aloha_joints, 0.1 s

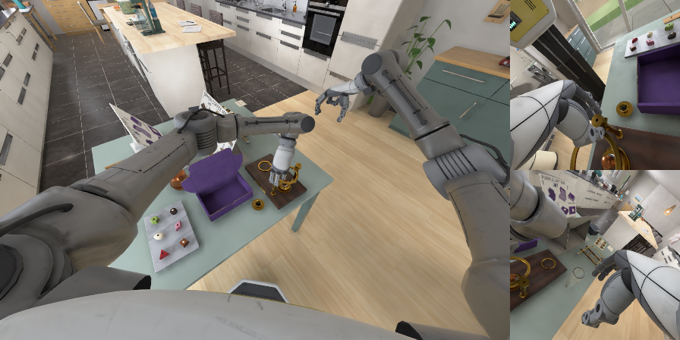R joints 62 40 -33 76 77 -77 -20, 784 -201 335, 0 0 -100, 55 84 0, 74, tips 11 6 134, 25 96 136, 7 96 135, -11 43 72. L joints 75 15 -75 68 109 -102 -121, 568 -17 156, 0 0 -100, 99 -16 0, 22, tips 15 -31 134, 26 -70 135, 6 -69 135, -11 -45 61. Torso joints 823. Base. Camera 134 7 735, 62 9 -78, 14 -99 0
[1.315, 0.256, -1.312, 1.185, 1.894, -1.781, -2.115, 0.21, 0.015, -0.031, 0.134, 0.026, -0.070, 0.135, 0.006, -0.069, 0.135, -0.011, -0.045, 0.061, 1.085, 0.698, -0.577, 1.334, 1.350, -1.351, -0.355, 0.71, 0.011, 0.006, 0.134, 0.025, 0.096, 0.136, 0.007, 0.096, 0.135, -0.011, 0.043, 0.072, 0.823, 0.000, 0.000, 0.000]

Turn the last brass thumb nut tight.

[1.284, 0.336, -1.281, 1.243, 1.957, -1.625, -1.828, 0.23, 0.015, -0.030, 0.134, 0.026, -0.072, 0.135, 0.006, -0.072, 0.135, -0.011, -0.044, 0.062, 1.086, 0.697, -0.579, 1.335, 1.348, -1.351, -0.353, 0.71, 0.011, 0.006, 0.134, 0.025, 0.096, 0.136, 0.007, 0.096, 0.135, -0.011, 0.043, 0.072, 0.823, 0.000, 0.000, 0.000]
